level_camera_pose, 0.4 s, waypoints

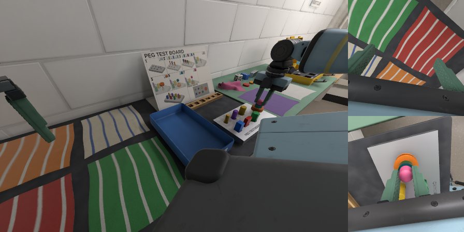R 400 280 481, 0 100 1, 56 1 -83, 23. L -231 132 80, 0 100 0, -58 0 -81, 110. Base. Head -54 37. Camera 371, 0 60 80, 100 0 0
R600570370500600501556501417023 L442533270500600500442500419110 B500500500 E500500

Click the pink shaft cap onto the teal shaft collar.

R600569370500600502555501416046 E501500
